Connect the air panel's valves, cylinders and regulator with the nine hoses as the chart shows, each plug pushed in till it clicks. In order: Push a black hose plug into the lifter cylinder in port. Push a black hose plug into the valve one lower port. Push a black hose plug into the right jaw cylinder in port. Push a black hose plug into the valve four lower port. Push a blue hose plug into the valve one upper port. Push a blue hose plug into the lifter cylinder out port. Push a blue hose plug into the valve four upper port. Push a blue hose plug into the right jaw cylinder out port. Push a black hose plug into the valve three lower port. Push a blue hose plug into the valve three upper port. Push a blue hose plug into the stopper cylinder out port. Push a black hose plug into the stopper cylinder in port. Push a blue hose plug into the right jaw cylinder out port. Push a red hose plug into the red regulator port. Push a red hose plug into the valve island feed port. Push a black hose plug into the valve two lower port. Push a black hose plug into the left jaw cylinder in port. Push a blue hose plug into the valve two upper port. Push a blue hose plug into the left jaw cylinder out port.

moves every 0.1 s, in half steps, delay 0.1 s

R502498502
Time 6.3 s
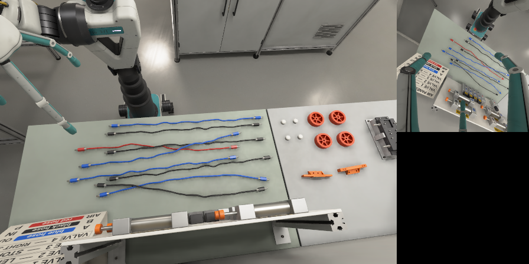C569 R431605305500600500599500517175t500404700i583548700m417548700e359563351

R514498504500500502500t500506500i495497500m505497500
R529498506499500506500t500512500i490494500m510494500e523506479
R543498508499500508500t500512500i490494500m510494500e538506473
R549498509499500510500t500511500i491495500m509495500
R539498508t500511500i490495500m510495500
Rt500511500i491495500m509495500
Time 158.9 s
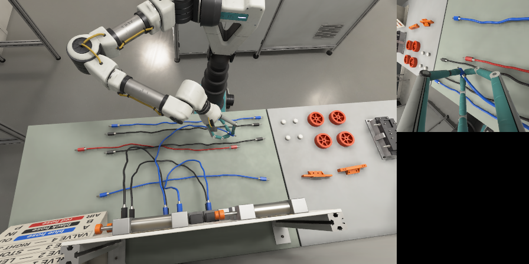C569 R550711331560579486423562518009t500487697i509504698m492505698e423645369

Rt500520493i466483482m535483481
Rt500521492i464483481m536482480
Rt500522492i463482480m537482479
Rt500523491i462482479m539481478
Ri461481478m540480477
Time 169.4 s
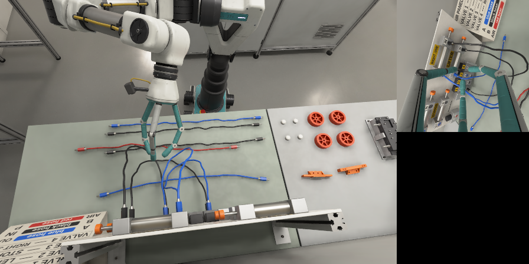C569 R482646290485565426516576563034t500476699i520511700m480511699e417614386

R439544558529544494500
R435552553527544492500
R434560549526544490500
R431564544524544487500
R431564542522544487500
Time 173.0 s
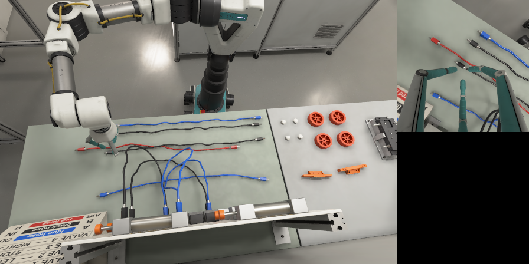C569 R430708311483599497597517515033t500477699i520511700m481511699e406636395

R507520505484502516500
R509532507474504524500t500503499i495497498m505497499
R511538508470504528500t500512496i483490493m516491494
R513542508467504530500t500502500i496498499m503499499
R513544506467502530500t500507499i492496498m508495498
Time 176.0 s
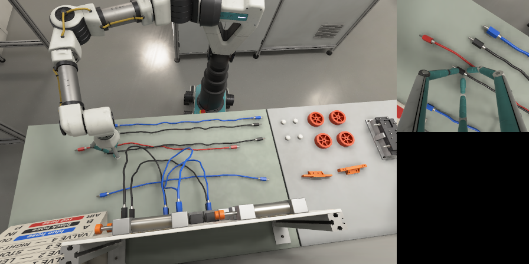C569 R427722310482598497597518516023t500483698i516509700m484510699e406640394

R494510501499500508500t500497502
R498512502498500514500
R500514502497500518500t500494503
R500514502498500514500t500493503
Rt500492503
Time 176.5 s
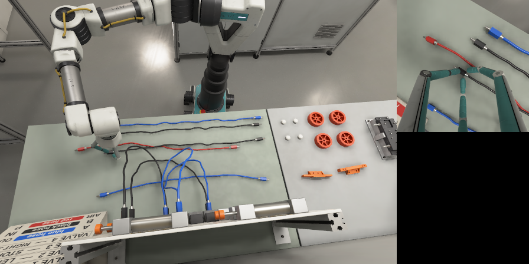C569 R426722310474596496595527515025t500481700i516509700m484510699e407640393

hold
hold
hold
R502510502498500512500t500500501i498499500m502499500
R501514504496500524500t500501500i495498500m504497500e511492479
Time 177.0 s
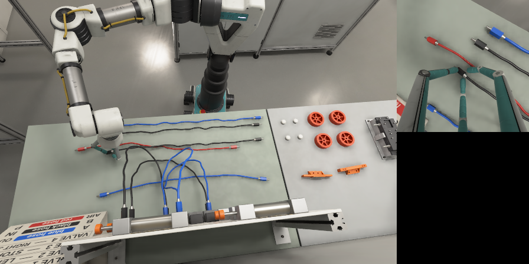C569 R426723310471596495594529515025t500480700i516509700m484509699e407640392

R504516503495500532500t500501499
R504516503495500536500i496497500m504497500
R504516503495500536500i496497500m504498500
R504518503494500538500t500499500i500501500m504499500
R504518503495500534500t500506499i493497498m507497498
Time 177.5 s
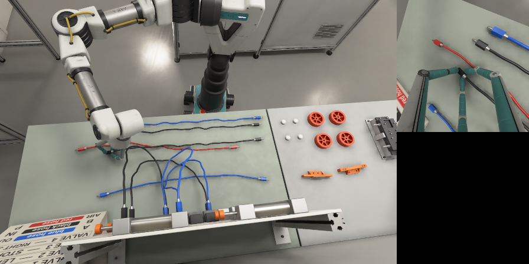C569 R426724310450586492585551514016t500479699i510504699m490503699e411638385

R501518504496502530500t500509497i490498497m508498497
R499514504497502520500t500511497i489498497m509499497
Rt500511497i488498497m510498497
Rt500512497i487498497m512498497
Rt500513496i486497496m513497496
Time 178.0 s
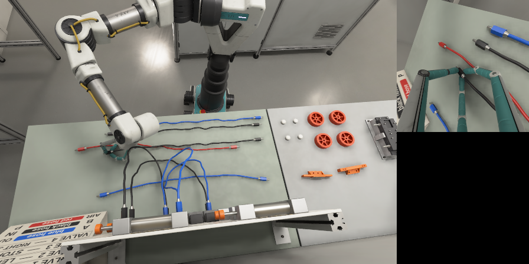C569 R425725310439579490578562512013t500481699i509502697m491502697e414638381

R497504504t500514496i485496496m514496496
R497496504t500514495i484495495m516495495
R497486504t500515495i483494494m517494494
R498474502t500515495i481493493m519493493
R502456502t500513496i480490491m522490491
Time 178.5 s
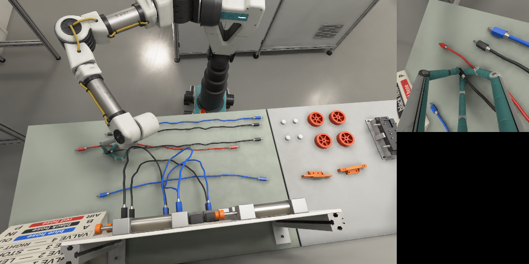C569 R425723310439579491578562512010t500486697i508505698m491504699e414638381

R504440503t500512496i478487489m524488489
R504432503t500513496i476487489m525487488
R504436503t500515496i475487488m526487488
R504454503t500516495i473486487m527487487
R504472501t500517494i472486486m528486486
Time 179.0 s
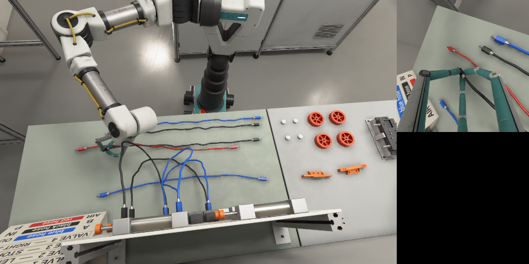C569 R425712310439579490578562512010t500486697i508504698m491504698e413634383

R502488502t500518493i471485485m530486485
Ri470484484m531485484
Rt500519493i468483483m533484483
Rt500520493i467483482m534483482
Rt500521492i466482481m535483481
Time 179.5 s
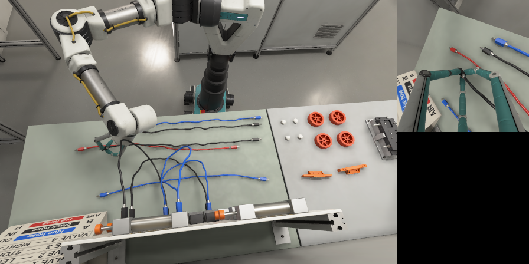C569 R425711310439579490578562512009t500487697i508504698m491504698e413634383

Ri465481480m536482479
Rt500522491i463481479m538482479
Rt500523491i462480478m539481478
Rt500524490i461480477m540481477
Rt500525490i460479476m541480476
Ri459478474m542479474
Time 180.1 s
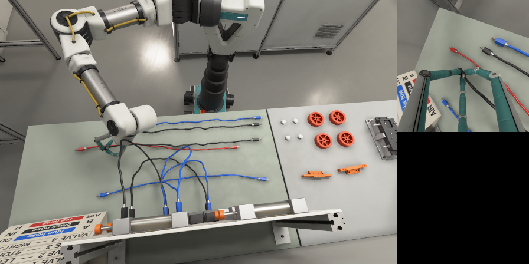C569 R425711310439579490578562512008t500487696i508505698m492504698e413634383

Rt500526489i457478473m543479473
Rt500527488i456477472m545478472
Rt500528488i455477471m546478471
Rt500528488i454476470m547477470
Rt500529487i453475469m548476468
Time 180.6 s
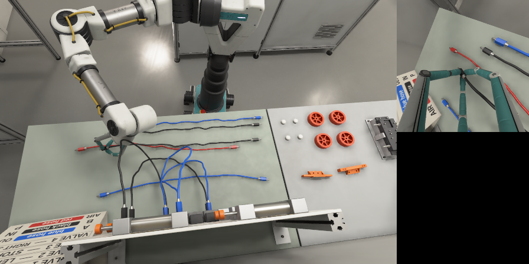C569 R425711310439579490578562512008t500488696i508505698m492505698e413634383

R502494500500498500500
R504486503502492498500
R504472503503482496500e484486526
R503456507503470492500
R503442509506460489500
R505434509506454487500
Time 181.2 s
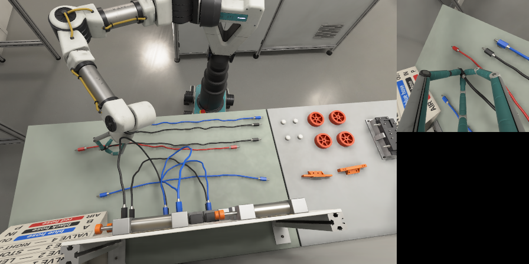C569 R425707310442580485577560521008t500488696i508505698m492505698e410632389

R505430509506452487500t500528488i452476468m549477467
R509430507506450489500
R511428510506450489500
R517424511505450491500
R522418515503450492500
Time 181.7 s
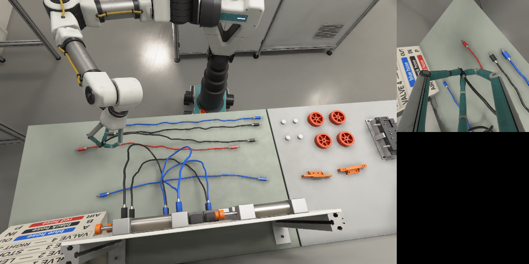C569 R427694310457586472570552549008t500488696i508505698m492505698e404631402

R536408519501448494500
R549400523499448496500e487492549
R568394530496452499500
R582392534493456503500
R598396533491456507500t500527489m550478467
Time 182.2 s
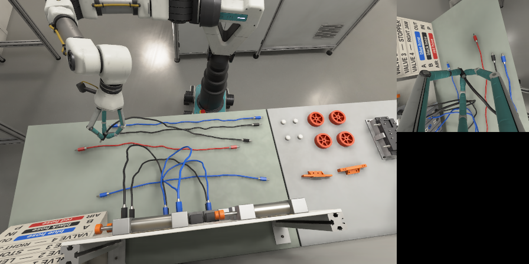C569 R437676313472587459550550570008t500488696i508505698m492505698e402629410

R608404522487456506500
R617422501485456508500
R620446479485454506500e514470472
R619480449483454506500i451476467
R608508425483454504500
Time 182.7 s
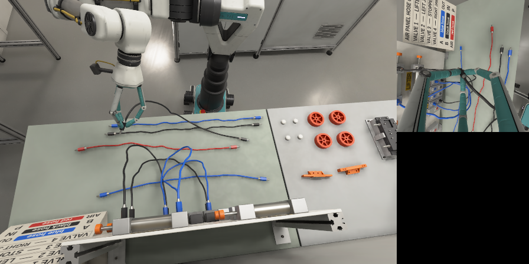C569 R459660313482581444525559577008t500488696i508505698m492505698e405623405

R587534406484454502500
R567550393484452500500
R546564383484452500500t500526490m551478466
R531576383482454499500e499542482
R530588391478460499500
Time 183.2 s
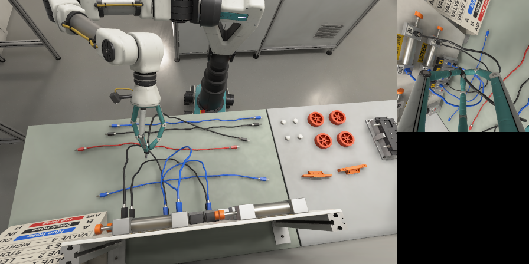C569 R476667293501574433499567574008t500488696i508505698m492505698e407626396

R538600405474468498500
R551612429470480498500
R566622453468490495500
R577628475466498495500t500525490i450477466
R585626486467504493500e527564441
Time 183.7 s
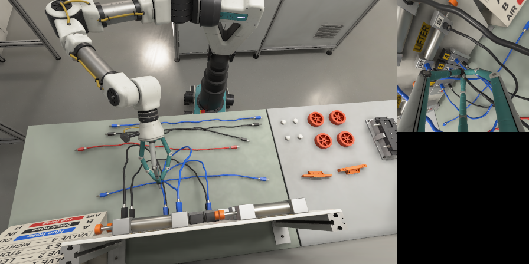C569 R485688275514562423488579561008t500488696i508505698m492505698e409635389

R582620476469506493500t500532485i455473470m545473470e539570429
R575606459473506494500e548574424
R552578447e546558434
R530550448e535536453
R513524464
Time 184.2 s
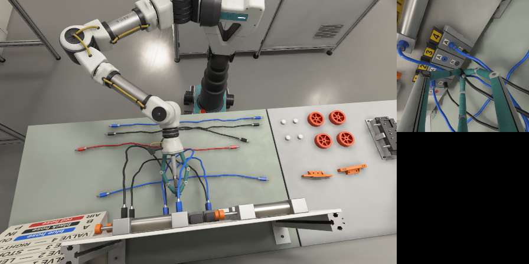C569 R499708267514546413493589546008t500488696i508504698m492504698e418647375

R507510483498502500500
R503504494
hold
hold
hold
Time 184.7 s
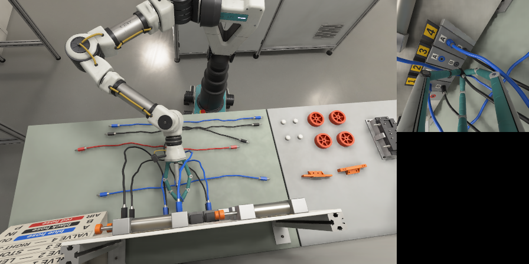C569 R500710263513545412494589545008t500488696i508504698m492504698e419648373

hold
hold
hold
R503496496
R503496492502500500500
R502496486
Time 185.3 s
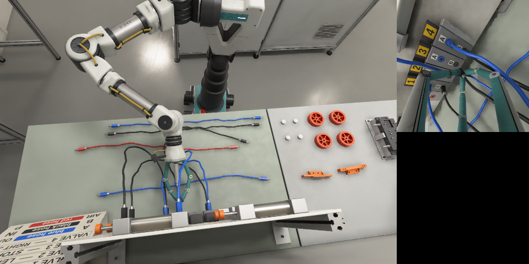C569 R500710263513545412494589545008t500488696i508504698m492504698e420648373

R502496486
R504498486
R504496486
R504498484
R504498484
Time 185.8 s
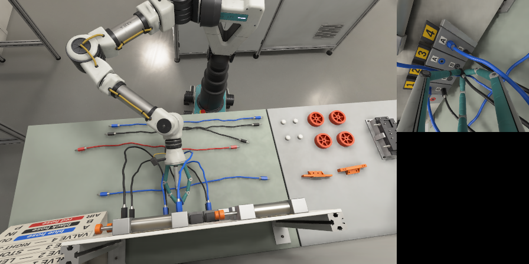C569 R500710260513546412494589546008t500488696i508504698m492504698e421647371

R506498487
R504496486
R504496486
R504496486
R504494484
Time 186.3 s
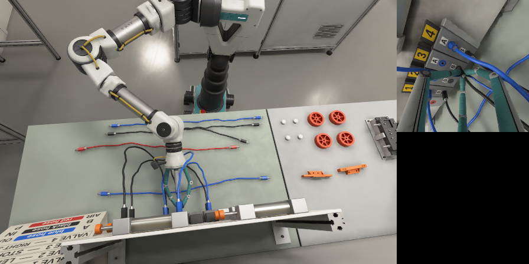C569 R501710257513546412494589546008t500488696i508505698m492504698e422648370

R505494482
R503494478
R503494478
R503494478
R504494474
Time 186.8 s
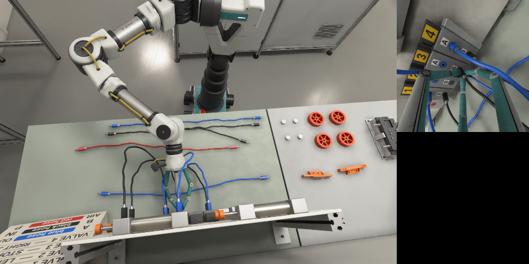C569 R501710255513547413494588546008t500489695i508506698m492505698e423648369

R504494474e510490489
Re509494491
hold
hold
hold
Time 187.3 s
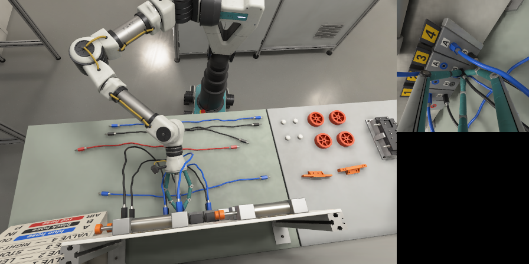C569 R501710254513547413494588547007t500490695i508506698m492506698e424647368

hold
R501496490
R501500496
R500500502
R499500508
R499498508
hold
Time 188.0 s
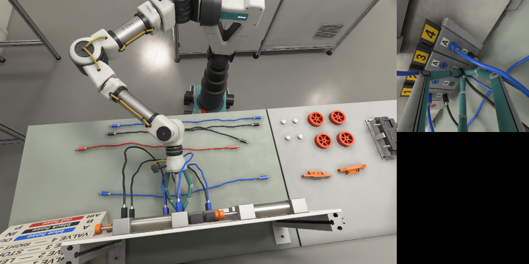C569 R501710255513546412494589546008t500489695i508505698m491504698e423647369

hold
hold
Rt500531486i456474471m545475471
Rt500522492i467481481m534481481
Rt500503500i492495495m509496495
Rt500490503i510505501m491506501
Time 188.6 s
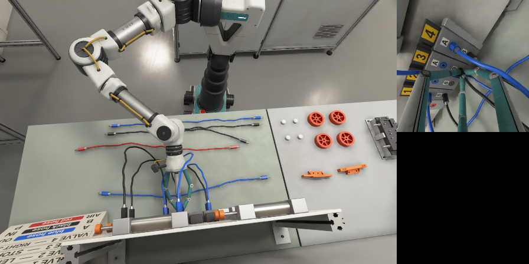C569 R501711255513546412494589546009t500487697i508505698m491504698e423647369

Rt500489503i513507501m488508501
Rt500489503i514508502m488509502
Rt500496501i511506502m493505501
Rt500499500i507505501m499501500
R501496506i505503501m501499500
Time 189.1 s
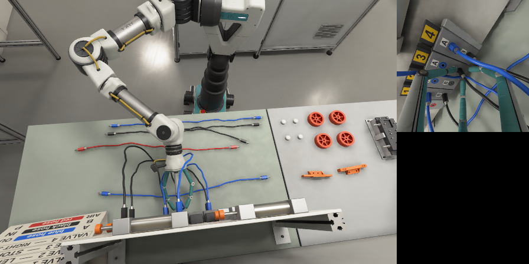C569 R501710255513546412494589546037t500477699i522513700m478513700e423647369

R498492524
R497482548i502501500m501499500
R499456573502502500500e468478536
R508430584504504501500i501500500e473464532
R545412567510514501500t500501500i499499500e510450487
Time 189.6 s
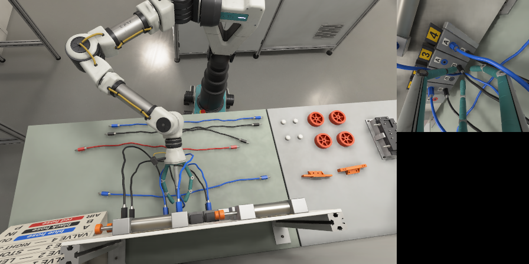C569 R500705264512547412494588546038t500476699i524514700m479512700e419645374

R585412543516524500500i497498500e562448434
R621420518524532502500i496498500e615442390
R639430506528532502500e643446380
R641436519532520505500e634448401
R632444538534502505500e607450433
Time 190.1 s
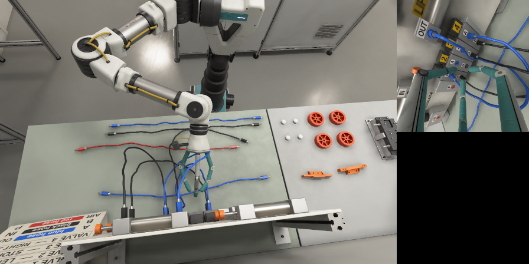C569 R520691270497559419503581559034t500477699i520512700m479512700e438634356

R607456556534482505500
R585466567530468504500t500499500
R568476575526460504500
R561482582521456505500
R562484586517454509500
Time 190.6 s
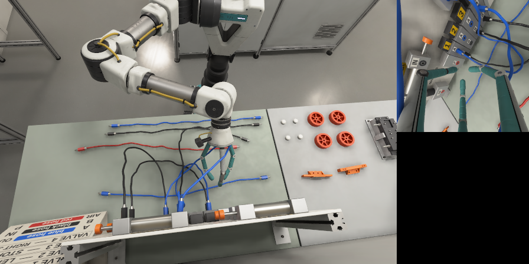C569 R535686281512577437490564576034t500477699i520512700m480511699e443629354

R565486591514454512500
R573490594511454518500
R580494601509454522500m499502500
R585500608504454527500
R589506610499454534500m497504500
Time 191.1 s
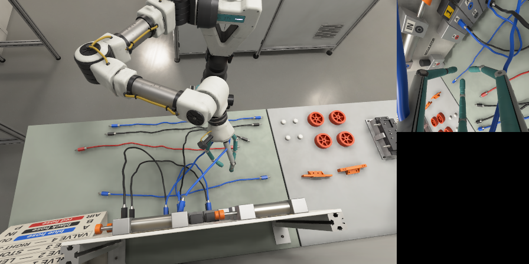C569 R545685295533586461466549580032t500476699i521511700m483510699e441633354

R579514605496458538500
R562514584501460533500i494505499e548476477
R556514587506462529500i489507499m494501500e550476477
R554512587504464529500i489506499e554478476
R539526562506462525500i497500500m500499500
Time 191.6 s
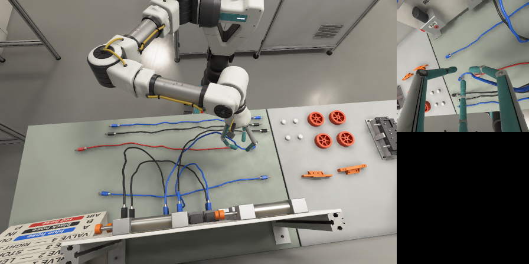C569 R558689314527592473433538564036t500476699i518514699m478513699e452629349

R531534551511460522500i501498500
R528534555513456518500m502499500
R532536557511456518500i502499500m501499500
R536550554512456516500
R537564550512458516500
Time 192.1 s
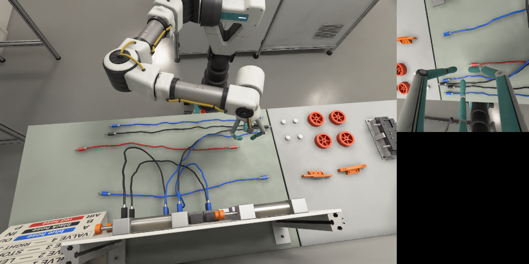C569 R564697325520597488413524544034t500476699i520512699m480512699e461632345

R529568537508470511500
R519562521
R509542509
hold
hold
